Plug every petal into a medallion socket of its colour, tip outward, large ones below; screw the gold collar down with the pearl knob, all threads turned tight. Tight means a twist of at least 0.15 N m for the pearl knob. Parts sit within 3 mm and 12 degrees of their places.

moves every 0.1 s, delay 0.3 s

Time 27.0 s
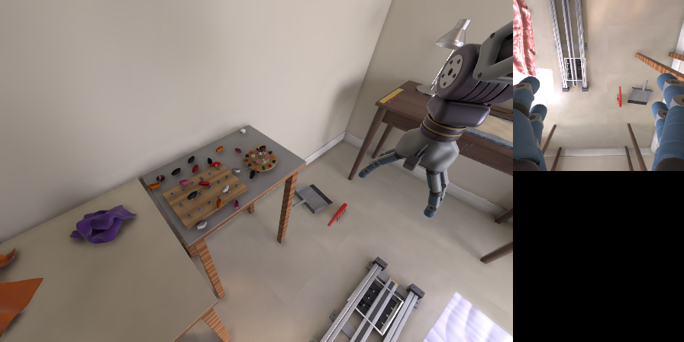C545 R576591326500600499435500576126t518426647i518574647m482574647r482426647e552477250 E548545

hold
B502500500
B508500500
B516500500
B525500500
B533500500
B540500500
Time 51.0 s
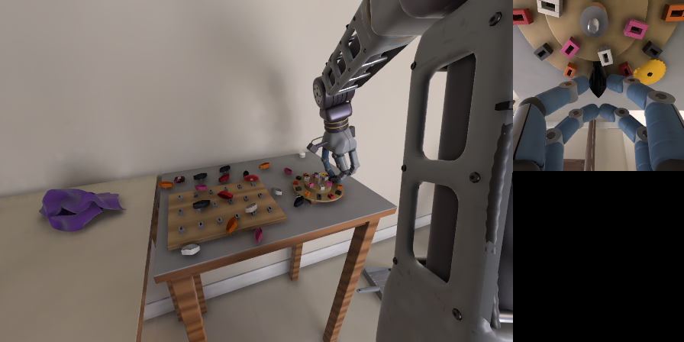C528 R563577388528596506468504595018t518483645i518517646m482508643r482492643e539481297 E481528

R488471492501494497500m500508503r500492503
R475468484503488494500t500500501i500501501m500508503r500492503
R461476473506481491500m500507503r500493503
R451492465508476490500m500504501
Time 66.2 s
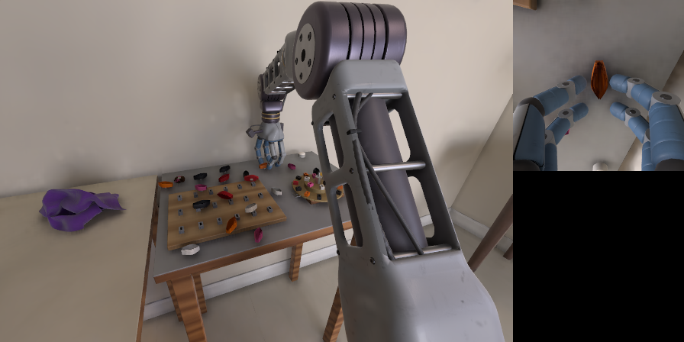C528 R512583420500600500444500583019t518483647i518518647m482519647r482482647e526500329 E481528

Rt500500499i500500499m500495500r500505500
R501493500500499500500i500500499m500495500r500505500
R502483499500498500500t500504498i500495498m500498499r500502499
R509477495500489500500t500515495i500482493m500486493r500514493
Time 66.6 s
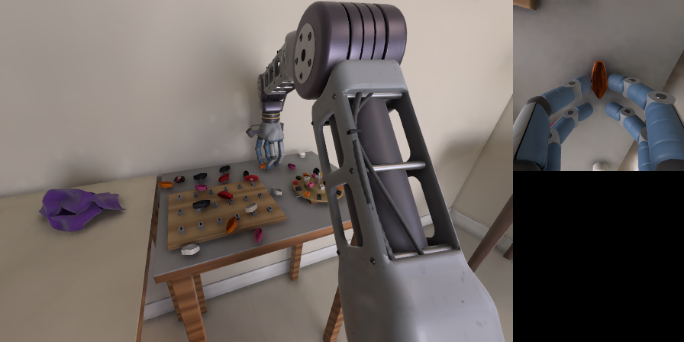C528 R512582420500600500444500583017t518485647i518518647m482513647r482487647e526500329 E481528

R519477488500475500500t500523490i500470486m500475486r500525485
R529483481500462500500t500526487i500463480m500471482r500529482
R535493476499452500500m500475485
R538499473499447500500m500476485r500524485
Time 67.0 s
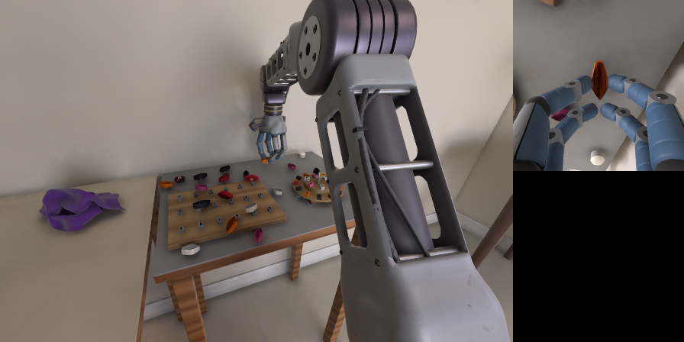C528 R516574418500600500430500571013t518488646i518517646m482506643r482495643e528497325 E481528

R538500471499445499500i500464481m500477486
R533501474500452499500t500523488i500465481r500523486
R525503480499464499500
R515505488499478499500
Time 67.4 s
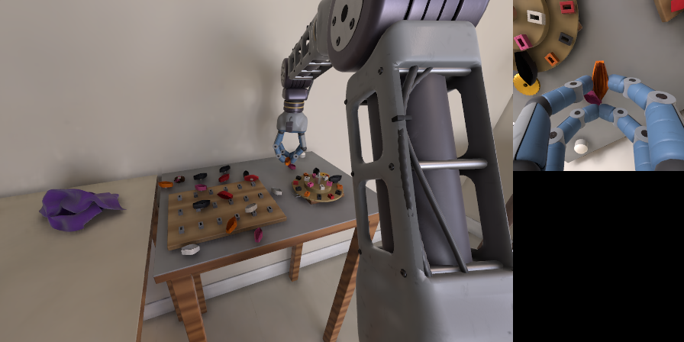C528 R533572405500600499400500495012t518488646i518517646m482505643r482495643e535489315 E481528

R506508495499490500500
R501507499i500466482m500478487r500522487
hold
hold
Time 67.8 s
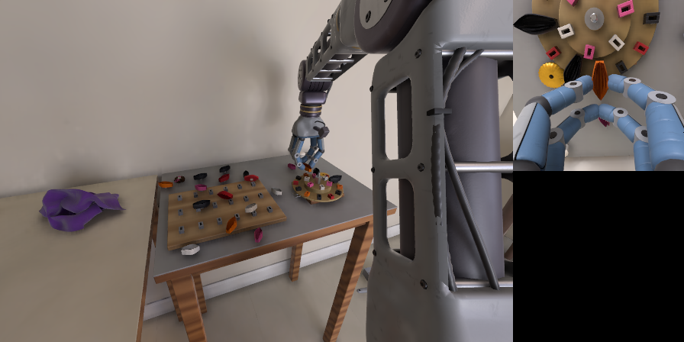C528 R538575400500600498405499468012t518488646i518517646m482505643r482495643e537487310 E481528

hold
R500502502500501500500
R500504503500502500500
R500504503
R500504502
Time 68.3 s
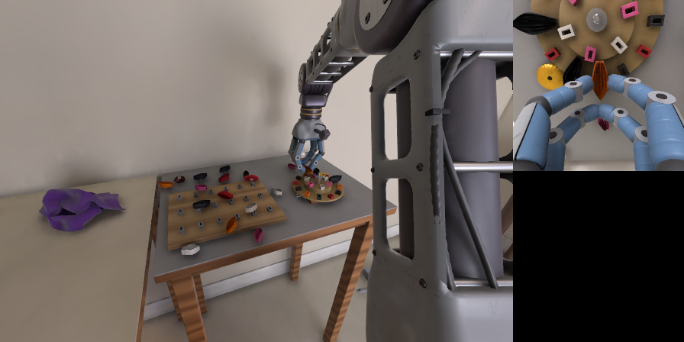C528 R538576401500600498405499469012t518488646i518517646m482505643r482495643e537487311 E481528

R500505501
R500506500
R500504500
R500503500
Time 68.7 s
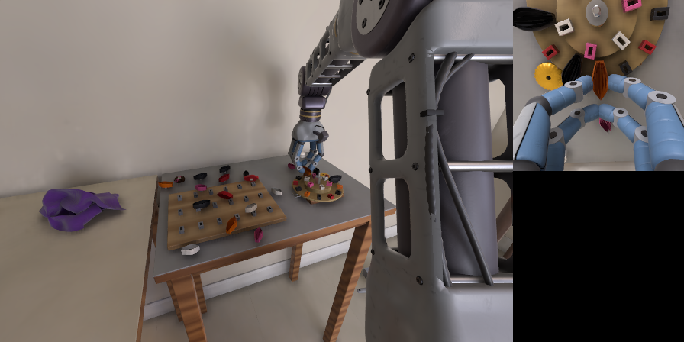C528 R538578402500600498405499470012t518488646i518517646m482505643r482495643e537488312 E481528

hold
hold
Rt500517492i500473488m500483491r500517491
Rt500506498i500490497m500494497r500506497
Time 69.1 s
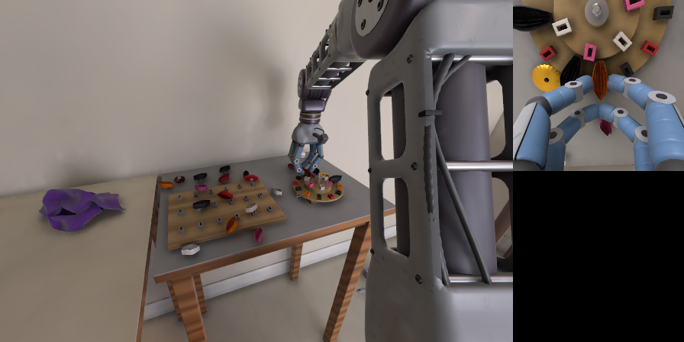C528 R538579401500600498405499470012t518488646i518517646m482505643r482495643e537488312 E481528

Rt500499500i500500501m500500501r500499500
Ri500501500m500501500
Rt500499500
Rt500499500i500500499m500501499r500500499
Rt500497500i500502500m500502500r500498500
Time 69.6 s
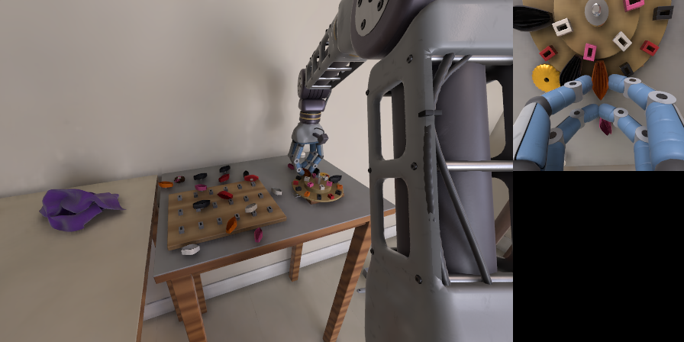C528 R538579401500600498405499470016t518487646i518519647m482507644r482493644e537488312 E481528

R500500500t500493500i500504499m500507501r500493501
R500492500500501500500t500492500i500505499m500509502r500491502
R501483500500504500500t500491501i500502500m500509502r500491502
R501482503501514500500t501493501i500499500m500506502r500494502
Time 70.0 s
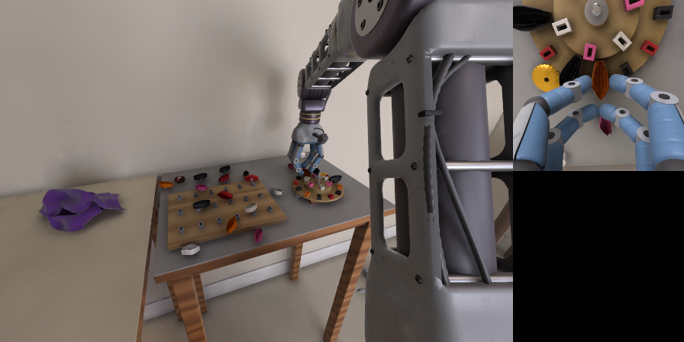C528 R538579401500600498405499470017t518486646i518520647m482508644r482492643e537488312 E481528

R501487506502527500500t501499501r500496502
R502493508502540500500t500502500i500497500m500502501
R502498509503549500500t500503500
R501500509503553500500
